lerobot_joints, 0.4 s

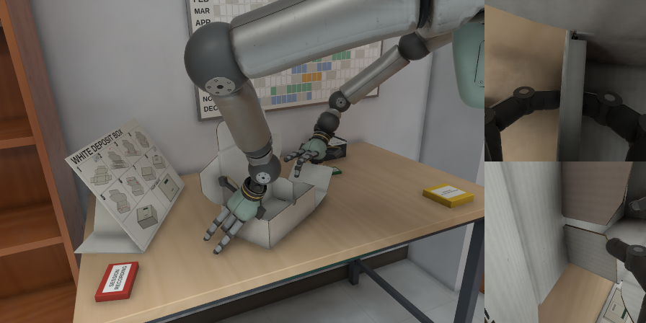R joints 67 46 -109 75 -24 35 38, 537 -167 62, 1 76 -65, 1 65 76, 73, tips 0 -46 144, 23 103 129, 0 44 146, -23 103 129. L joints 77 25 -125 90 -32 -37 -124, 584 134 20, 50 -2 -87, -2 -100 1, 4, tips 0 12 127, 23 -78 145, 0 -10 129, -23 -89 140. Torso joints 854. Base. Camera 46 733 511, 59 -73 -35, -79 -62 -6
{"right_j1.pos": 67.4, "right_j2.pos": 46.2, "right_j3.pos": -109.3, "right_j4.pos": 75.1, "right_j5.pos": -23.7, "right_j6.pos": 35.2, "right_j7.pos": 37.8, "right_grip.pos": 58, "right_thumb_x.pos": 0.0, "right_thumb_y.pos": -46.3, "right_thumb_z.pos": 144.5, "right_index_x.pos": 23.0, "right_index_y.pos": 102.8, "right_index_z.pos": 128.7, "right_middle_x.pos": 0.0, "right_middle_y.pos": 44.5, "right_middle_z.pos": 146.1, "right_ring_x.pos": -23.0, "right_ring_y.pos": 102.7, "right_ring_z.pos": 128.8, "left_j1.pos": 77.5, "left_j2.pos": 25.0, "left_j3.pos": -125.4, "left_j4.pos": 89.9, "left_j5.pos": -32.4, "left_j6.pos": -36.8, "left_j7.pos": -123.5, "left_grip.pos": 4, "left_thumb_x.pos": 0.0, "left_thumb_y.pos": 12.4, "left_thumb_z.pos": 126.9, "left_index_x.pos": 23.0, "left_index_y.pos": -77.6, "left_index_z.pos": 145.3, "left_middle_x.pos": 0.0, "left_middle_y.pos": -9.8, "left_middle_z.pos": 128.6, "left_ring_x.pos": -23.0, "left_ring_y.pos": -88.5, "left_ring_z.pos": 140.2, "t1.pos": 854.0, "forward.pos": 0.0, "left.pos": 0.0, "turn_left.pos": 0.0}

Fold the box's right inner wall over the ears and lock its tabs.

{"right_j1.pos": 71.2, "right_j2.pos": 46.9, "right_j3.pos": -109.5, "right_j4.pos": 81.0, "right_j5.pos": -26.6, "right_j6.pos": 30.2, "right_j7.pos": 37.7, "right_grip.pos": 63, "right_thumb_x.pos": 0.0, "right_thumb_y.pos": -50.0, "right_thumb_z.pos": 145.2, "right_index_x.pos": 23.0, "right_index_y.pos": 103.4, "right_index_z.pos": 129.3, "right_middle_x.pos": 0.0, "right_middle_y.pos": 47.5, "right_middle_z.pos": 146.1, "right_ring_x.pos": -23.0, "right_ring_y.pos": 103.5, "right_ring_z.pos": 129.1, "left_j1.pos": 76.1, "left_j2.pos": 24.7, "left_j3.pos": -126.5, "left_j4.pos": 88.2, "left_j5.pos": -29.1, "left_j6.pos": -36.5, "left_j7.pos": -125.0, "left_grip.pos": 0, "left_thumb_x.pos": 0.0, "left_thumb_y.pos": -0.7, "left_thumb_z.pos": 119.8, "left_index_x.pos": 23.0, "left_index_y.pos": -77.2, "left_index_z.pos": 145.5, "left_middle_x.pos": 0.0, "left_middle_y.pos": 12.5, "left_middle_z.pos": 114.1, "left_ring_x.pos": -23.0, "left_ring_y.pos": -88.8, "left_ring_z.pos": 139.7, "t1.pos": 852.9, "forward.pos": 0.0, "left.pos": 0.1, "turn_left.pos": 0.0}
